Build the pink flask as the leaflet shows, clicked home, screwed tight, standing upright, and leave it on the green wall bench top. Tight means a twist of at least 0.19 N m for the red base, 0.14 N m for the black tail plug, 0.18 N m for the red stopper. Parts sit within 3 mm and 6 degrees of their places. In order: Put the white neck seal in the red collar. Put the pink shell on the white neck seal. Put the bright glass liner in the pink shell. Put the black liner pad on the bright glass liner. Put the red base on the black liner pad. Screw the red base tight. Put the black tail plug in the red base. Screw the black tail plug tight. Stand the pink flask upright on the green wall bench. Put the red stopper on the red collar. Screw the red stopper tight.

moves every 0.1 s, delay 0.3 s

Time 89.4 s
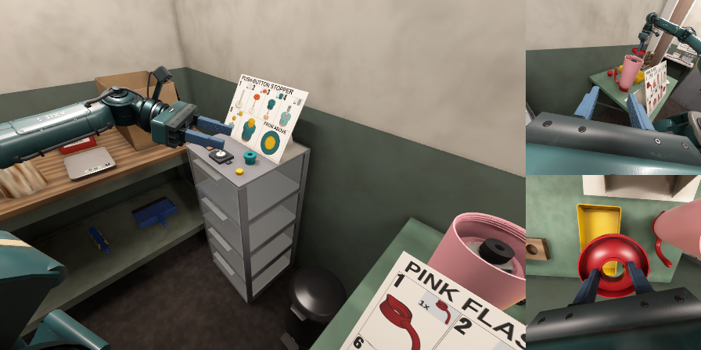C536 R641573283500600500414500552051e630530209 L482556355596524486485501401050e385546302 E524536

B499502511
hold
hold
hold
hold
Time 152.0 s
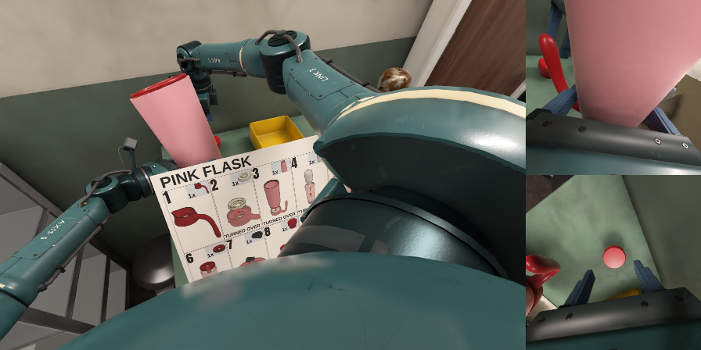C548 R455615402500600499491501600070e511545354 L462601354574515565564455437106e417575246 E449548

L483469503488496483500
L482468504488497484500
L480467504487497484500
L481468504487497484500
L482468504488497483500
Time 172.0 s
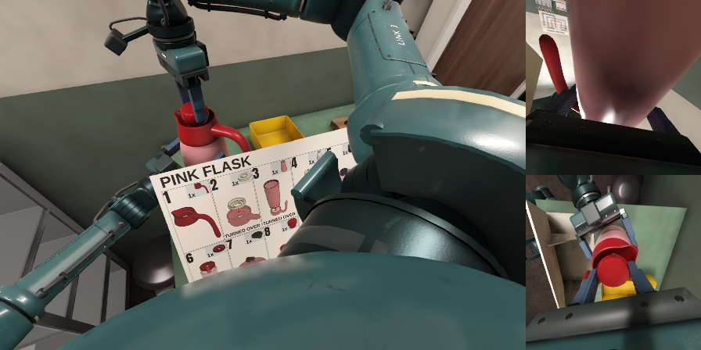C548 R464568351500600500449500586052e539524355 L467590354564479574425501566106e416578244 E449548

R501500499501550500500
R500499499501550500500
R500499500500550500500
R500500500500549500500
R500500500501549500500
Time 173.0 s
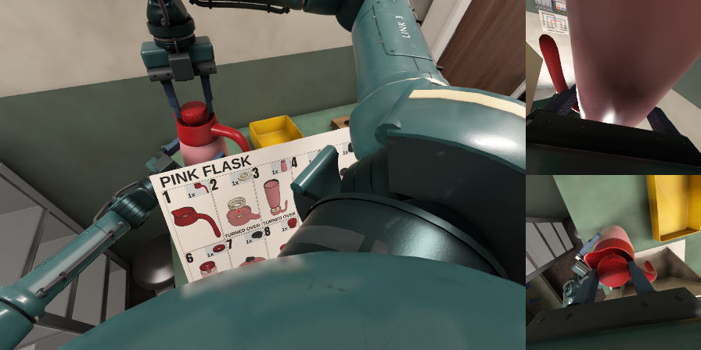C548 R464568351500600500598500520052e539520354 L467590354564479574425501566106e416578243 E449548

R500499499501549499500e499493498
R500499499501546499500
R500499500500528500500
R501499500500510500500
hold
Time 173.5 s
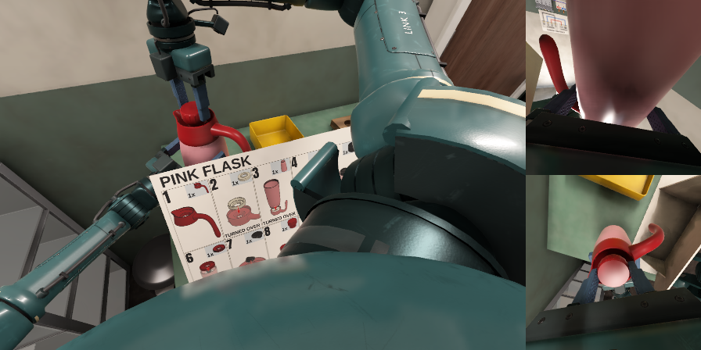C548 R464568351500600500574500432052e540518353 L467590354564479574425501566106e416578243 E449548

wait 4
R500498499
hold
hold
hold
R501498499500500500510
hold
R500499500
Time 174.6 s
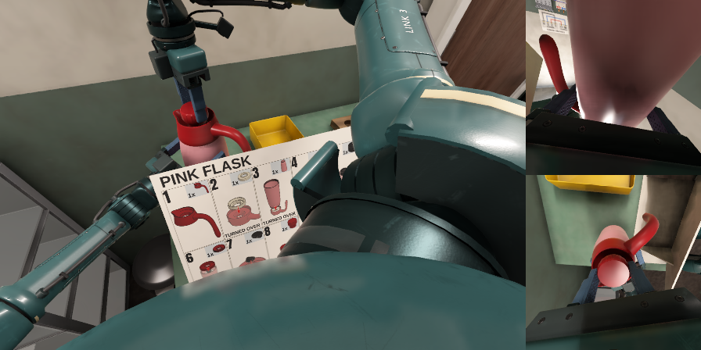C548 R465568351500600500561500421052e540518353 L467590354564479574425501566106e416578243 E449548

hold
R500501500500497499500
R500500500500479499500
R500500500500460500500
R501500500499452500500e501502501
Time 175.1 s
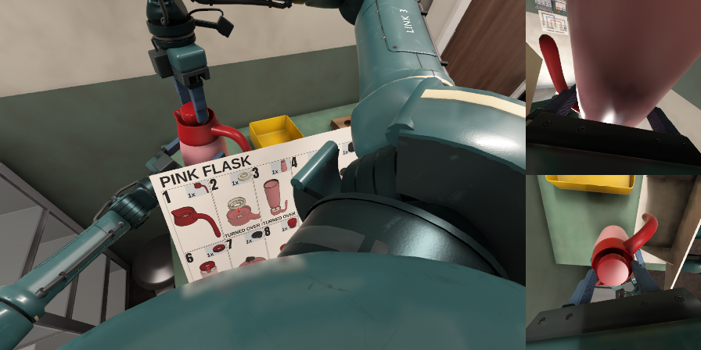C548 R465568351500600500562500421062e540518353 L467590354564479574425501566106e416578244 E449548

R501500499500451500500
R500500499500450500500
R500500500500450500500
R499500500500451500500
R500500500500451500500e499501500
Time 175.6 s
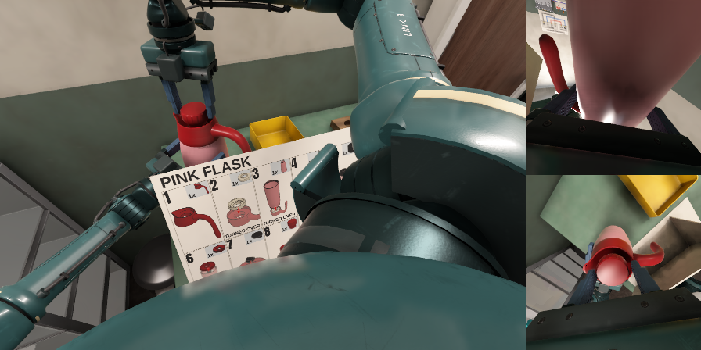C548 R465568351500600500599500488062e540519353 L467590354564479574425501566106e416578244 E449548

R500499500500451500500
R500499500500451500500
R500500500499450499500
R500500500499450499500
R500500499500451500500e500500500
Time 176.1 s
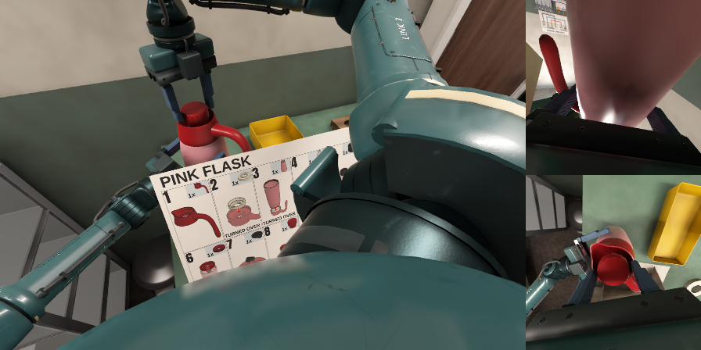C548 R465568351500600500567500574062e539521354 L467590354564479574425501566106e416578244 E449548

R501500499500451500500
R500500500500451500500
R500500500499451500500
R500500500499450500500
R500500500500451500500e500501500
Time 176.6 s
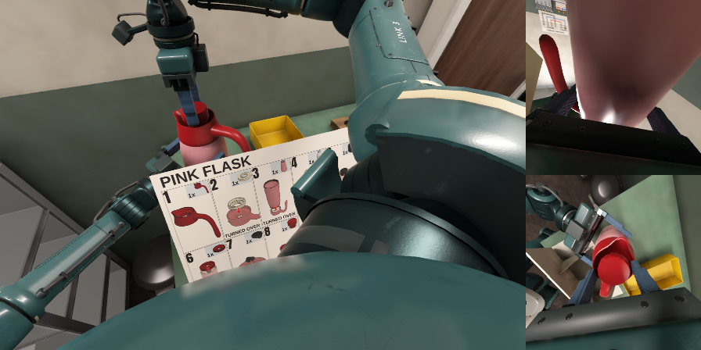C548 R465568351501600500478500598062e539523354 L467590354564479574425501566106e416578244 E449548

R500500500500451500500
R500499499500454500500
R500500500500471500500
hold
hold
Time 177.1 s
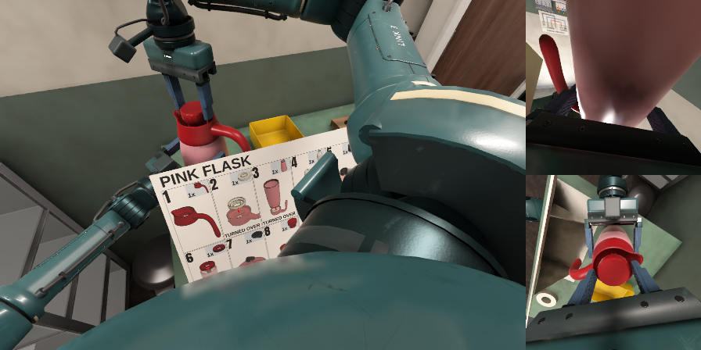C548 R465568351500600500408500540062e539524355 L467590354564479574425501566106e416578244 E449548

R500500499500500500460
R500500499500500500460
R500500500500500500460
R500500500500500500490
R500500500500504500490
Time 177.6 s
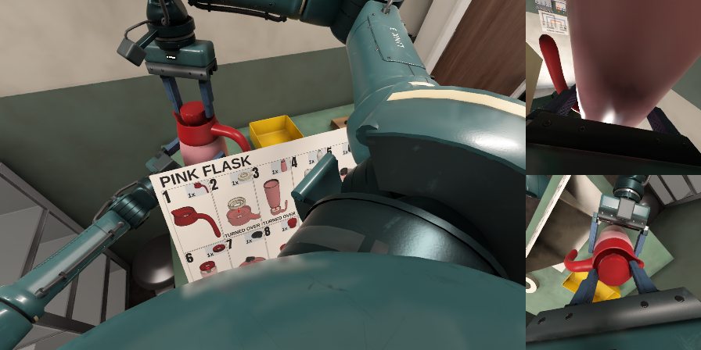C548 R465568351500600500403500524054e539525355 L467590354564479574425501566106e416578243 E449548

R500500500500523500490
R500500500500543500500e500495499
R501500500500552500500
R501500499500553500500
R500500499500553500500
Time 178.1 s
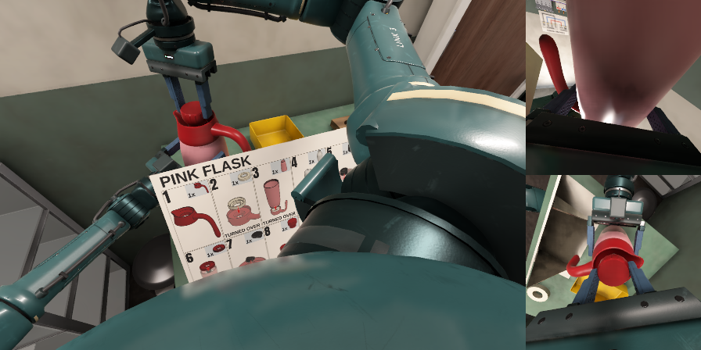C548 R464568351500600500412500547052e539525355 L467590354564480574425501566106e416578244 E449548

R500500500500554500500e500495499
R500500500500554500500
R501500499501553500500
R501500499501553500500
R501500500500553500500e500494498
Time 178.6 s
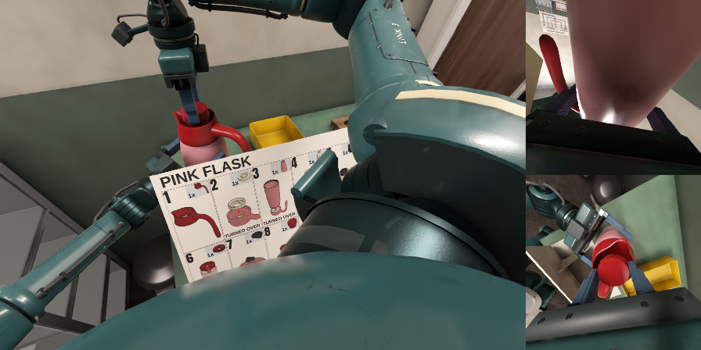C548 R464568351500600500494500600052e539523355 L467590354564480574425501566106e416578244 E449548

R500500500500553500500
R500500499501553499500
R500500499501554499500
R501500499501554500500
R501500500500553500500e501493498
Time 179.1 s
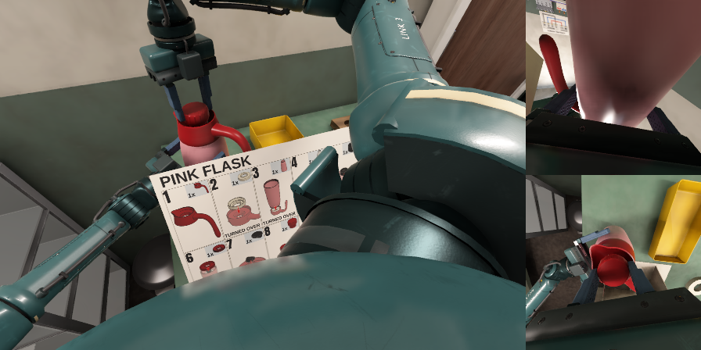C548 R464568351500600500582500557052e539521354 L467590354564479574425500566106e416578244 E449548

R501501500500552500500
R500500499500547499500
R500500499500540499500
R500500499500531499500
R501500499500523500500
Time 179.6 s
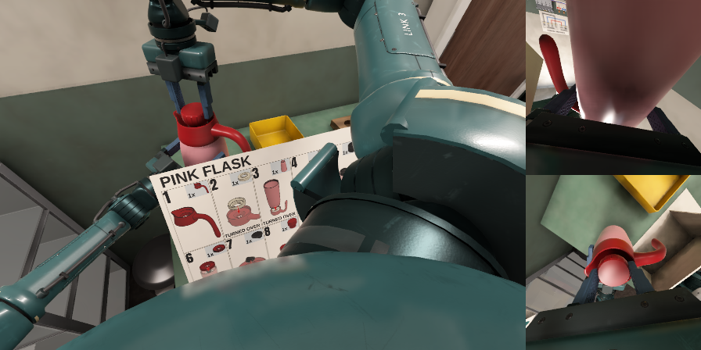C548 R465568351500600500592500461052e540519353 L467590354564479574425500566106e416578244 E449548

R501500499500517500500
R500500500500512499500
R500500500500507499500
hold
hold
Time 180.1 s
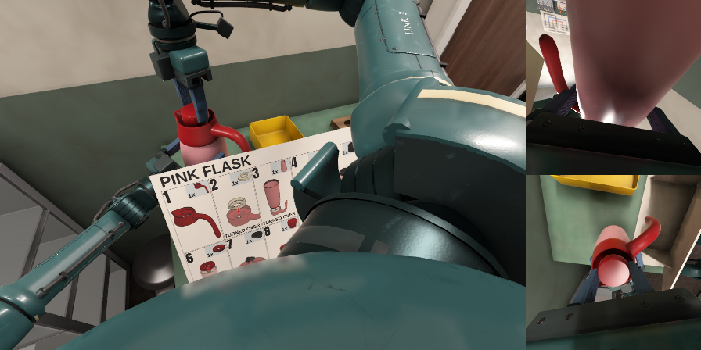C548 R465569351500600500565500424052e540519353 L467590354565479573425501566106e416578244 E449548

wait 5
R500500499
hold
hold
hold
hold
R500500500500501500513 L500500501500499500510
hold
hold
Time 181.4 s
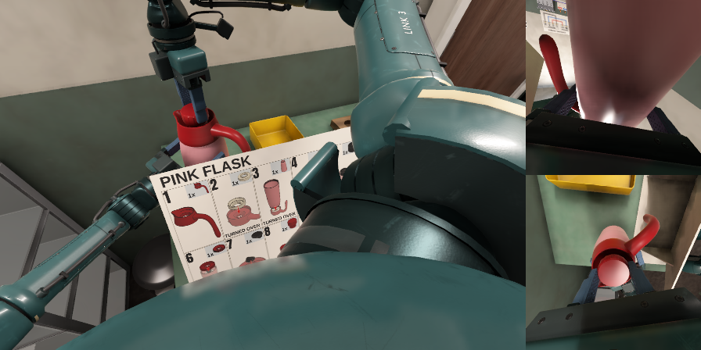C548 R465569351500600500562500422052e540518353 L467590354565479573425501566106e416578244 E449548

hold
R500496500 L498500498
R500489500 L496498495
R500481500501500500500 L493497492
R500475500503500501500 L491496490
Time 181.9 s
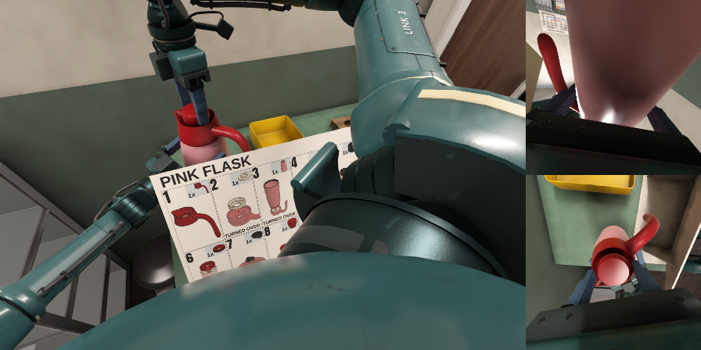C548 R465568351500600500561500421065e540518353 L467590354564479574425501566110e417578244 E449548

R499469503508500504500e504487495 L487495486
R499463507516500507500e509484493 L483496480
R500465506518500507500e509486493 L479496475
R500473503511500504500 L477496473501500499500
R500484502504500502500 L474494471507500496500
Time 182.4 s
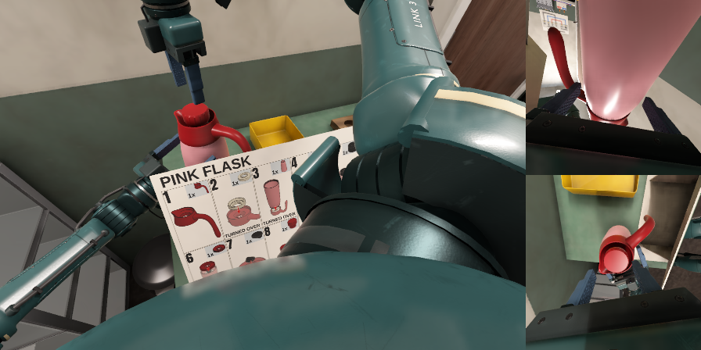C548 R464557352497600506561507421065e540514352 L463588349564479574425501566110e410577239 E449548

R499494501 L473490467515501492500
L476490469518501491500
L484492476515500493500
L492496486509500496500
L497498495504500498500
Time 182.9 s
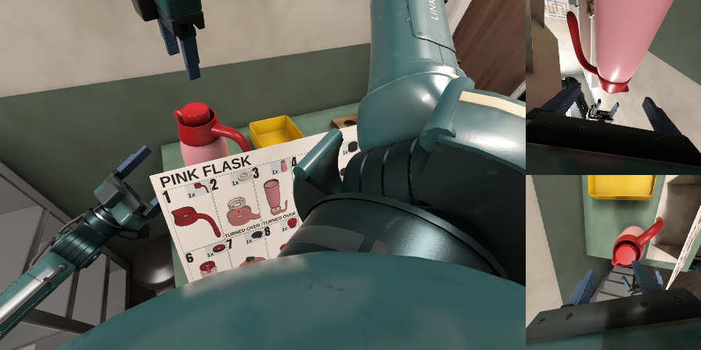C548 R464545354490597524560525424065e543510349 L448584331562464570425497566110e401580224 E449548

hold
hold
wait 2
L501500501
R500501500
hold
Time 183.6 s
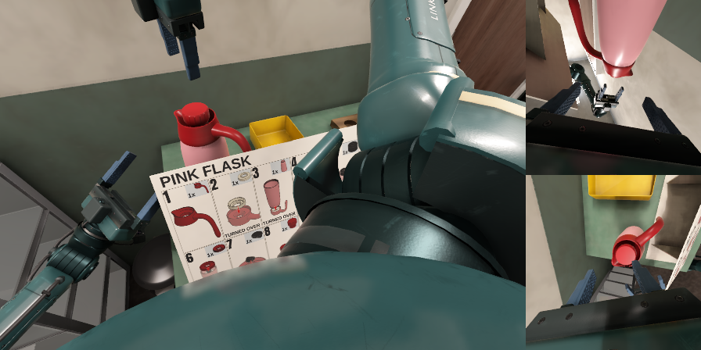C548 R464545354490597524560525424065e542510350 L444582326559452565424494565110e402585220 E449548

hold
hold
hold
hold
hold
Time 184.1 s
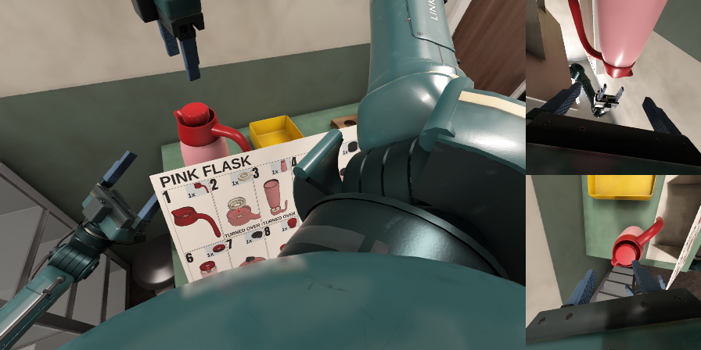C548 R464545354490597524560525424065e542510350 L445582327559452565424494565110e403585220 E449548

hold
hold
hold
hold
hold
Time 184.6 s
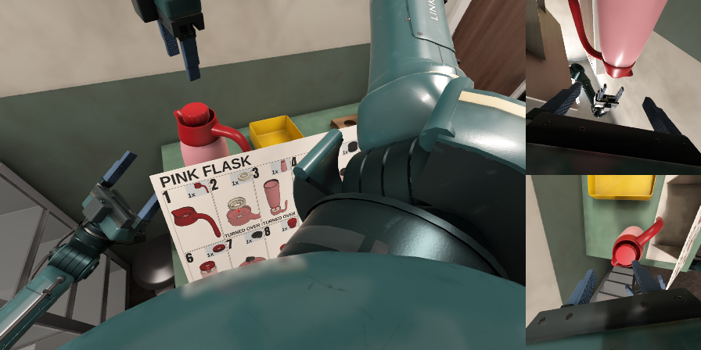C548 R464545354490597524560525424065e542510350 L445582327559452565424494565110e403585220 E449548

done
